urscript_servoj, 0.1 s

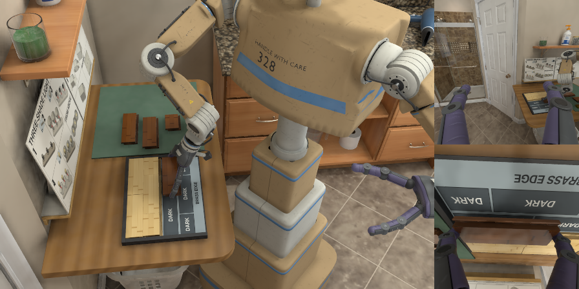R joints 75 7 -124 98 -77 -38 142, 343 -223 42, 32 -30 -90, 67 74 0, 126, tips 0 -86 138, 0 85 140. L joints -3 51 53 114 -75 32 155, 371 378 467, 65 -76 -7, -76 -65 2, 126, tips 0 75 146, 0 -74 147. Torso joints 653. Base. Camera 952 497 1119, -54 -46 -71, -66 75 1
servoj([1.3029, 0.1252, -2.1718, 1.7094, -1.3486, -0.6594, 2.4849]) # right
rq_move(0) # right
set_thumb([0.000, -0.086, 0.138]) # right
set_index([0.000, 0.085, 0.140]) # right
servoj([-0.0586, 0.8963, 0.9304, 1.9831, -1.3082, 0.5592, 2.7066]) # left
rq_move(0) # left
set_thumb([0.000, 0.075, 0.146]) # left
set_index([0.000, -0.074, 0.147]) # left
set_torso([0.653])
set_base([0.000, 0.000, 0.0000])

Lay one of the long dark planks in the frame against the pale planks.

servoj([1.2979, 0.1266, -2.1744, 1.6969, -1.3368, -0.6622, 2.4698]) # right
set_thumb([0.000, -0.061, 0.147]) # right
set_index([0.000, 0.046, 0.150]) # right
set_base([0.000, 0.000, -0.0001])
